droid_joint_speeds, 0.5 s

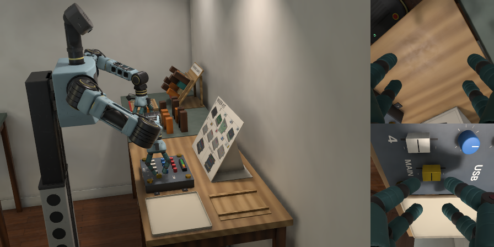R joints 60 34 -94 114 -125 101 -97, 345 -142 82, 2 -33 -94, 100 1 2, 26, tips 18 -21 131, 19 21 131, -19 20 131, -19 -20 131. L joints 86 91 -106 132 76 -75 -84, 329 333 156, 0 0 -100, 60 80 0, 80, tips 19 48 131, 19 -48 131, -19 -47 131, -19 47 131. Torso joints 832. Base. Camera 181 -1826 902, 16 93 -34, 98 -18 -4

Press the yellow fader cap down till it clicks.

[0.00, 0.00, 0.01, 0.02, 0.01, 0.01, 0.01, 0.92, 0.000, 0.012, 0.000, 0.000, -0.014, 0.000, 0.000, -0.014, 0.000, 0.000, 0.014, 0.000, 0.00, 0.00, 0.00, 0.00, 0.00, 0.00, 0.00, 0.28, 0.000, 0.000, 0.000, 0.000, 0.000, 0.000, 0.000, 0.000, 0.000, 0.000, 0.000, 0.000, 0.000, 0.000, 0.000, 0.000]
